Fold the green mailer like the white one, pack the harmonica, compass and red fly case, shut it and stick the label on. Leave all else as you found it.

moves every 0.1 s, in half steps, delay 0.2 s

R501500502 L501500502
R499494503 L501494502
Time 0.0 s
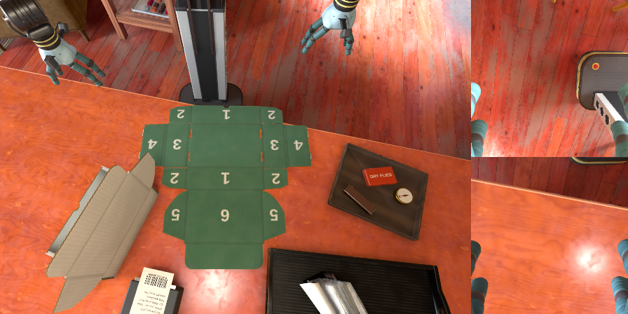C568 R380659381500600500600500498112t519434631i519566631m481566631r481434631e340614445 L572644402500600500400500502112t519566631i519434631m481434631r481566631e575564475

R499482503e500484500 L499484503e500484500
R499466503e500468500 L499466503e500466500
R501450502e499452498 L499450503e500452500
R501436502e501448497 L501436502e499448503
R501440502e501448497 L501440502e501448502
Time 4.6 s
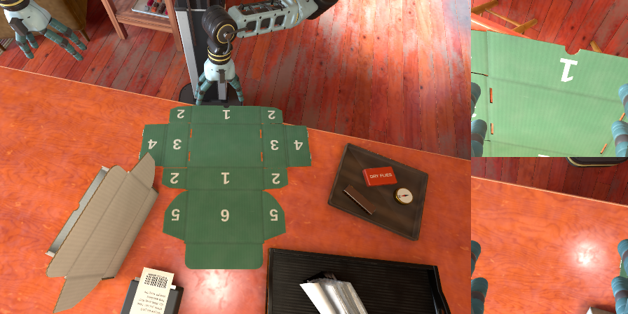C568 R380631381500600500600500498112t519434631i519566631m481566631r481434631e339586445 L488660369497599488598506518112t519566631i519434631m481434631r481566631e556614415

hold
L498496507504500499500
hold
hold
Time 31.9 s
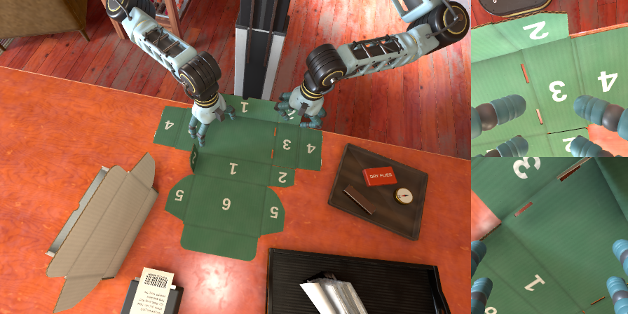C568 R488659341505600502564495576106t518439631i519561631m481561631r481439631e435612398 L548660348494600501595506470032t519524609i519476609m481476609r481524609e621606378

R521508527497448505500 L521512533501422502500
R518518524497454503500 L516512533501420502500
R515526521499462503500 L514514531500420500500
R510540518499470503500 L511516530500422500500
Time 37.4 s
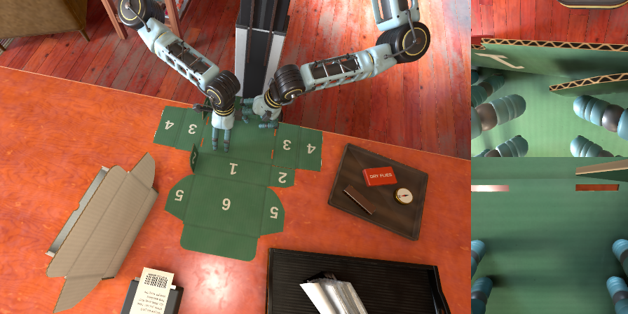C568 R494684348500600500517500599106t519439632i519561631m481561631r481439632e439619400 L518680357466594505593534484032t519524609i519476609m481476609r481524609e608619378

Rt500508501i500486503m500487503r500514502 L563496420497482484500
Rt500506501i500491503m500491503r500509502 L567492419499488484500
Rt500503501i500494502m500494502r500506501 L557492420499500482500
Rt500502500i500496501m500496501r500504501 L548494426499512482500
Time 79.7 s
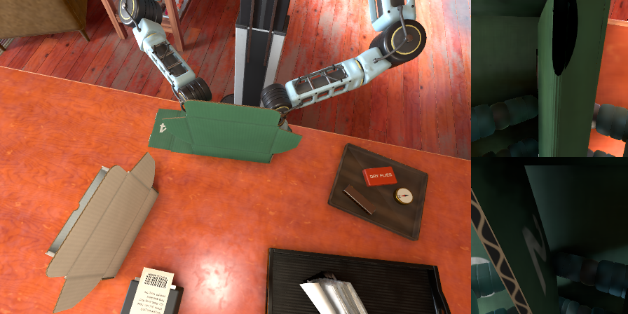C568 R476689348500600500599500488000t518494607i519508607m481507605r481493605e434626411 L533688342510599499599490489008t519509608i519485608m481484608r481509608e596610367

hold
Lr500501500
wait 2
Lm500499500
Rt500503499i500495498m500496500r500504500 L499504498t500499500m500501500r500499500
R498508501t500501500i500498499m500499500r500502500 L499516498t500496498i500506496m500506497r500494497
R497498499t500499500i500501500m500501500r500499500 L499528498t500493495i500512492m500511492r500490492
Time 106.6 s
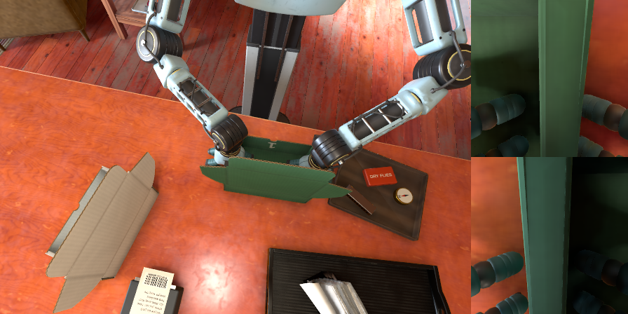C568 R499683319500600499599499485036t519474610i519526611m481526611r481474610e451625380 L558683310499600500599500485035t519526610i519474610m481475610r481526610e621608350

R493370538 L515372535m500499500
R489384554m500501500e456464495 L524384549
R491422547e463466495 L522422543
R494460529
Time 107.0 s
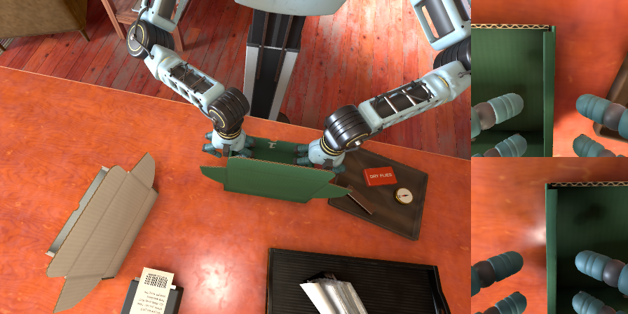C568 R498661324501600498599499485036t519474610i519526610m481526610r481474610e446621379 L560661314499600499599500485036t519526611i519474611m481474611r481526611e628599350

L505486511
hold
hold
hold
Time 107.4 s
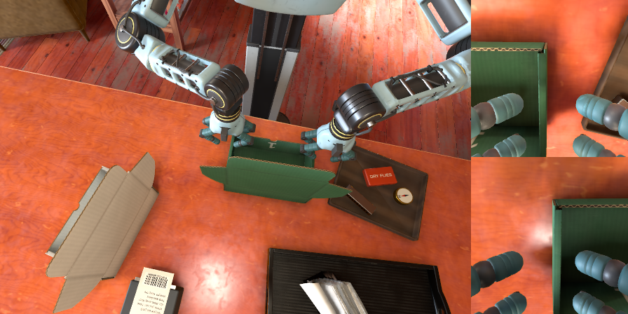C568 R498656327500600499599500485036t519474610i519526610m481526610r481474610e442618378 L561656317500600499599500485036t519526611i519474611m481474611r481527611e631597351

hold
R499498504
R497498505 L499496504
R498498507 L498496507
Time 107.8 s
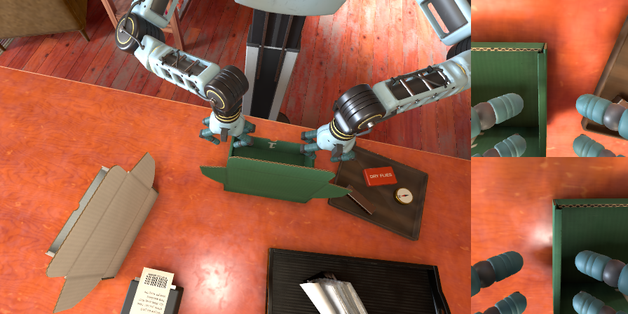C568 R498656327500600499599500485036t519474610i519526610m481526610r481474610e442618378 L562656317500600500599500485036t519526611i519474611m481474611r481527611e631597351

hold
hold
hold
hold
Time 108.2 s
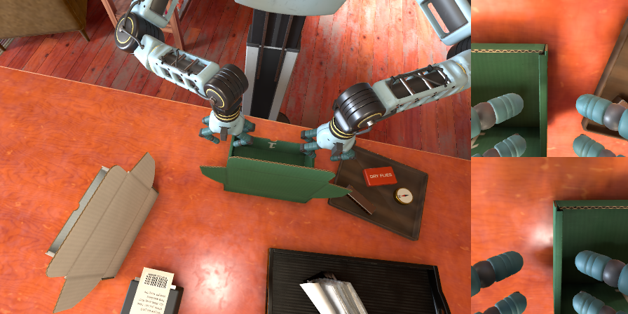C568 R497656328500600499599500485036t519474610i519526610m481526610r481474610e442618379 L561656318500600500599500485036t519526611i519474611m481474611r481527611e631597351

Lm500499501
Lt500506507i500494507m500494507r500506507
Lt500518517i500481517m500481517r500519517
Lt500531519i500468519m500469519r500532519
Lt500530512i500468513m500468513r500532513
Lt500518505i500480506m500480506r500520506
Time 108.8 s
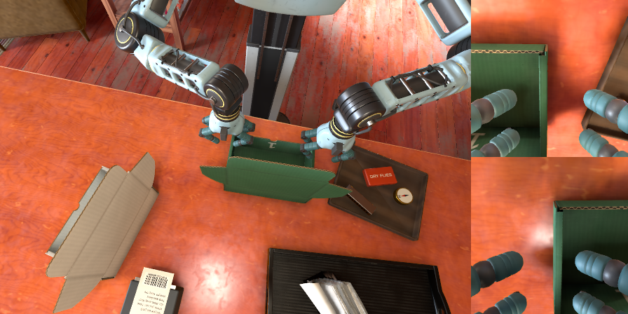C568 R497656328500600499599500485036t519474610i519526610m481526610r481474610e442618379 L561656318500600500599500485071t519545627i519457626m481457626r481543626e631597351

Lt500510500i500488501m500488501r500511501
Li500495500r500505500
hold
Rt500499501i500501501m500501501r500499501 Lt500501500
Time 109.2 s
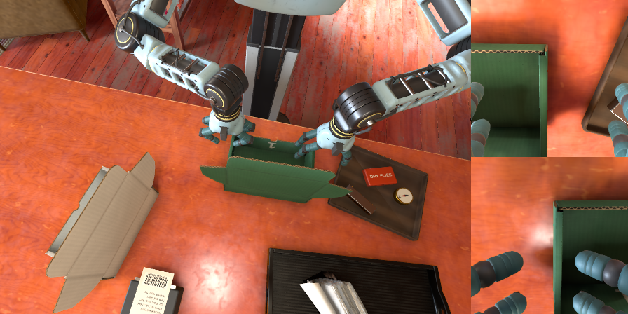C568 R497656328500600499599500485036t519474610i519526610m481526610r481474610e442618379 L561656318500600500599500485112t519566631i519434631m481434631r481566631e631597351

Rt500494508i500506508m500506508r500494508
Rt500482517i500519517m500519517r500481517
Rt500469518i500532519m500532519r500468519
Rt500470512i500532513m500532513r500468513
Rt500482505i500520506m500520506r500480506
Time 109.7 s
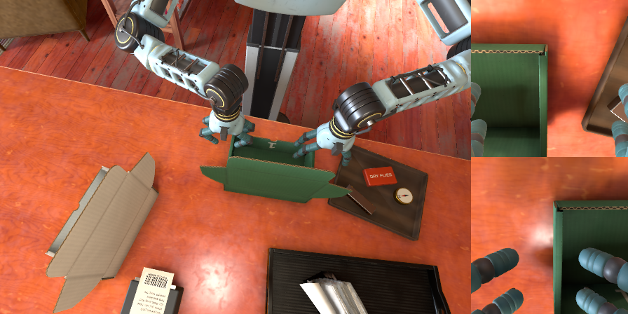C568 R497656328500600499599500485060t519461624i519537622m481537622r481463622e442618379 L561656318500600500599500485112t519566631i519434631m481434631r481566631e631597351

Rt500490501i500512501m500512501r500488501
Rt500496500i500505500m500505500r500495500
hold
L507498502500494500500t500493500i500507500m500507500r500493500
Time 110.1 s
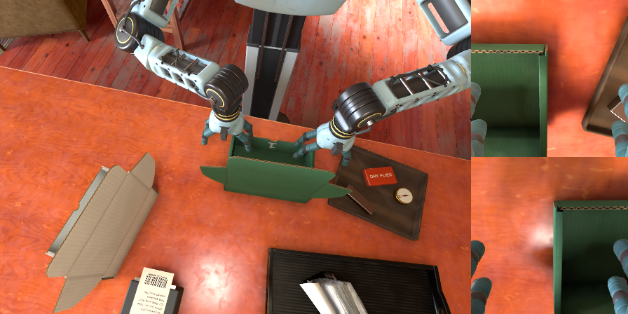C568 R497656328500600499599500485112t519435632i519564631m481565631r481436631e442618379 L561656318500600500599500485112t519566631i519434631m481434631r481566631e631597351

L529500497500468500500t500488500i500512500m500512500r500488500
L553502494500440500500t500488500i500512500m500511500r500489500
L570504491500420500500t500489500i500511500m500510500r500489500
L579504490500414500500t500489500i500511500m500511500r500489500
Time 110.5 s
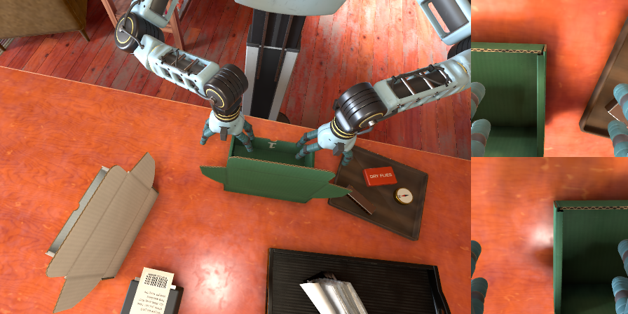C568 R497656328500600499599500485112t519434631i519566631m481566631r481434631e442618379 L564656318500600500600500495099t519557631i519442631m481442632r481558632e633597353

L581504490500412500500t500496500i500504500m500510500r500491500
L580504488500412500500t500496500i500504500m500503500r500496500
L579504490500412500500i500504500m500503500r500497500
L578504488499412498500t500497500m500503500r500497500
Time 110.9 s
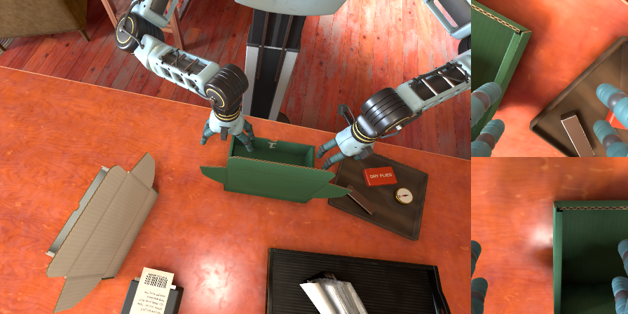C568 R497656328500600499599500485112t519434631i519566631m481566631r481434631e442618379 L575657316499600500593501538079t519547631i519452631m481452632r481548632e640596358

R499498503 L579504490499412498500t500493500i500511500m500511500r500489500
L579502490500410500500t500498500i500503500m500503500r500497500
L579504490500410500500t500501500i500499500m500499500r500501500e528480531
L578502488500412500500
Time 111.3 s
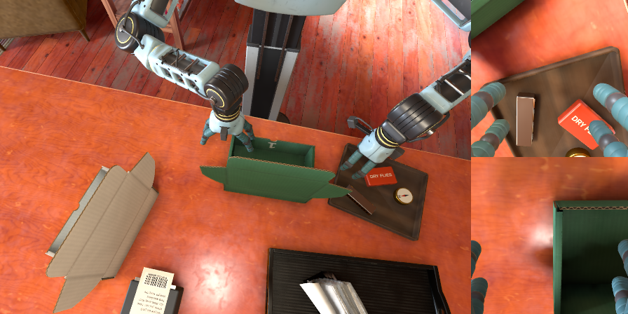C568 R497656328500600499599500485112t519434631i519566631m481566631r481434631e442618379 L589658313500600500561500579070t519543631i519457631m481457632r481543632e646595364

L578504488499412498500
L570502491499418498500
L549502495499444498500
L523500499500472500500
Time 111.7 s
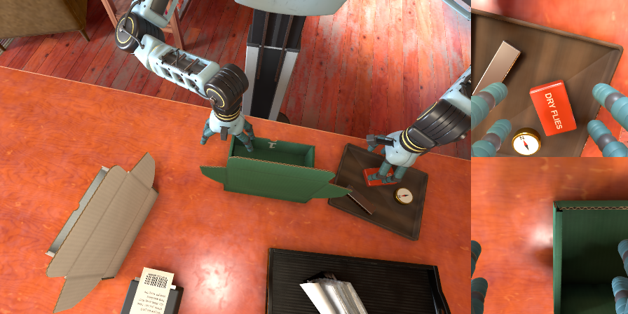C568 R497656328500600499599500485112t519434631i519566631m481566631r481434631e442618378 L604659311500600500507500600071t519544631i519456631m481456632r481544632e652591371

hold
L499498503
L499498503
hold
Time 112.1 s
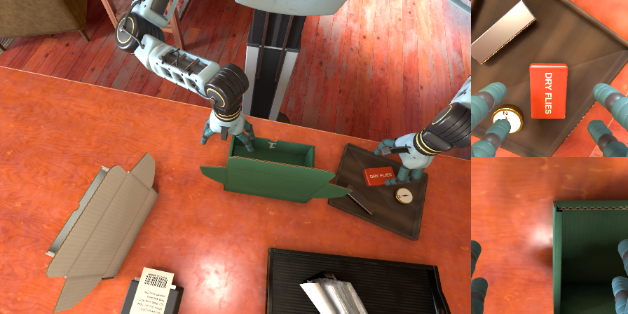C568 R497656328500600499599500485112t519434631i519566631m481566631r481434631e442618378 L609659310500600500488500599072t519544631i519456631m481456632r481544632e652591372

hold
hold
L496498501
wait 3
L501504504
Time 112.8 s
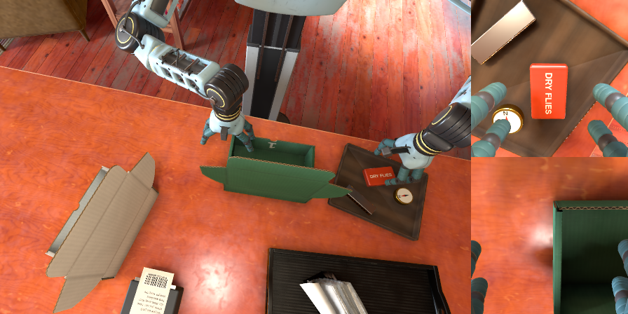C568 R497656328500600499599500485112t519434631i519566631m481566631r481434631e442618378 L609659310500600500489500599072t519544631i519456631m481456632r481544632e652591372

L518530509
L533560513
L534584515
L526594511
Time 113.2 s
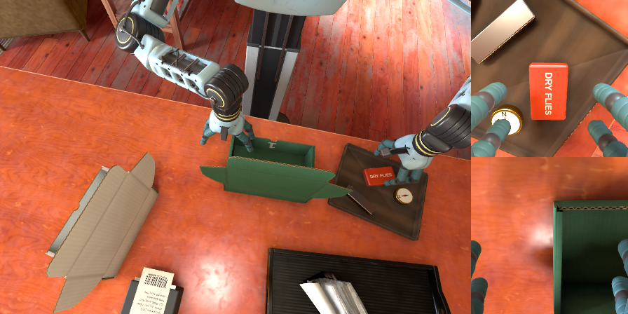C568 R497656328500600499599500485112t519434631i519566631m481566631r481434631e442618378 L611663311500600500489500599072t519544631i519456631m481456632r481544632e653591373

L513588509
L506574505
L499546504
L499522503
